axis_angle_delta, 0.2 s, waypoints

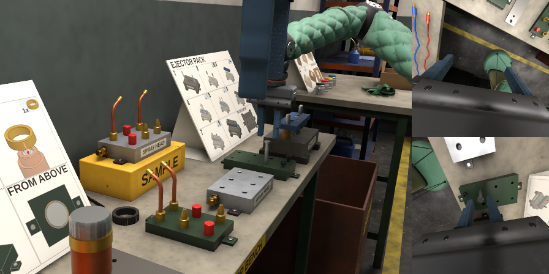R 582 -212 113, 0 -1 -100, 98 -17 0, 28. L 515 453 351, 0 0 -100, 0 -100 0, 110. Camera 465 835 403, 25 -93 -28, -96 -27 4

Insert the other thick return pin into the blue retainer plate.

right position: 0.0 0.0 -1.5; rotation: 0.78 -0.61 -0.15 0.3
left position: 0.0 -0.1 0.0
